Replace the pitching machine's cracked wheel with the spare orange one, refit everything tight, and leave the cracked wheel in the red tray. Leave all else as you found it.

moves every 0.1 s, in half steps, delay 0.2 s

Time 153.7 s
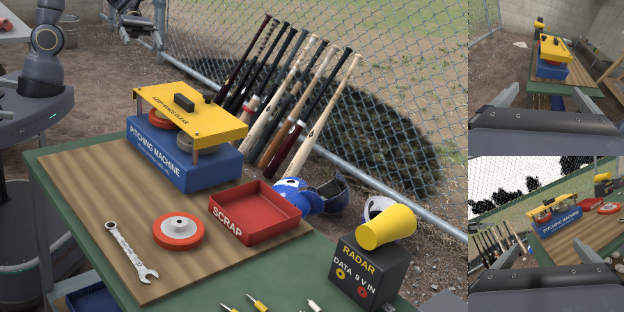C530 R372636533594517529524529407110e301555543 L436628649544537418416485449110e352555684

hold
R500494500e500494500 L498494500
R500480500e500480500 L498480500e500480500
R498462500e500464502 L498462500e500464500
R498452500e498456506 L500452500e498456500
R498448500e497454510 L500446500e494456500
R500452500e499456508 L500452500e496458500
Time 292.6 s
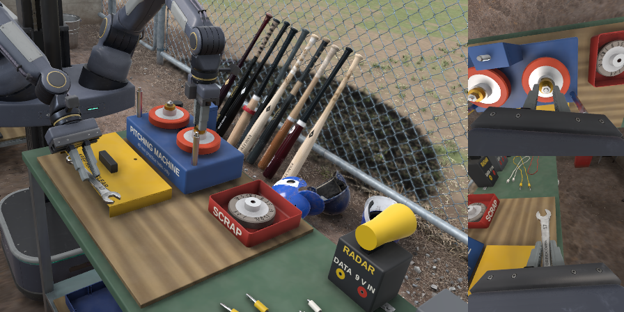C530 R435653476550566444426500433017e348565533 L492643536500600499569500428028e454564603

L498498502500386500500
L498498502500384498500
L500500502500386500500
L498500500500386500500
L500498504500386500500
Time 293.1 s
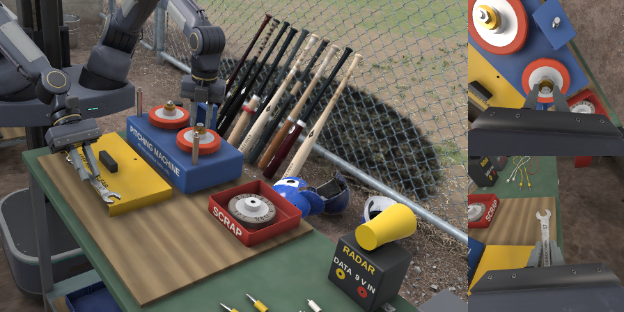C530 R435653476550566444426500433017e348565533 L491643536500600500599500513028e449564599

L498498502500384500500e474506478
L498498502500386500500
L498498500500386500500
L500498502500384500500
L500500504500384500500
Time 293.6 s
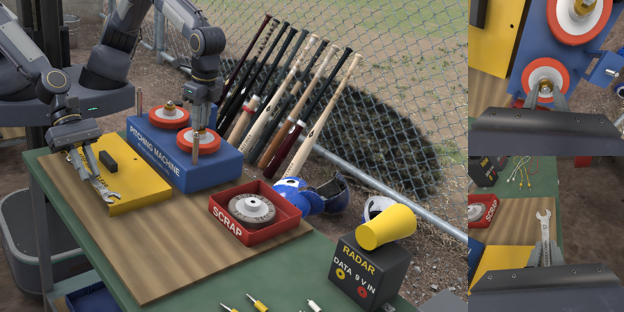C530 R435653476550566444426500433017e348565533 L491643536500600500539500592028e443565594

L498498502500386500500
L498498502500388500500
L498498500500388500500
L498498502500386500500
L500498502500386500500e478516478
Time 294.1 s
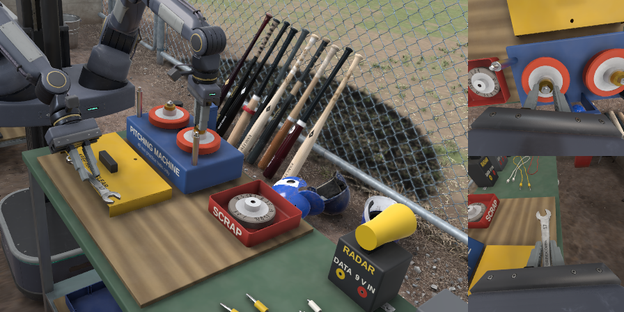C530 R435653476551566444426500433017e348565533 L491643536499600500440499580028e438566591

L498500502500384500500
L500500502500386498500
L498498502500386500500
L500498502500384500500
L500498502500394500500
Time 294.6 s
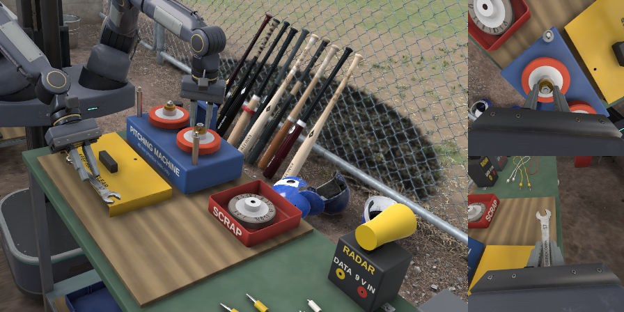C530 R435653476551566444426500433017e348565533 L491643536500600500403499477028e433569586

L500498502500430500500
hold
hold
L498500502500500500472
hold
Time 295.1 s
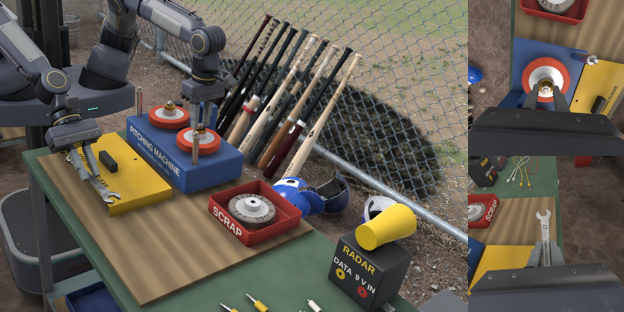C530 R435653476551566444426500433017e348565533 L492643536499600500426499432028e431571584

hold
L500498502
hold
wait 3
L500498502500548500500
L500498502500594500500
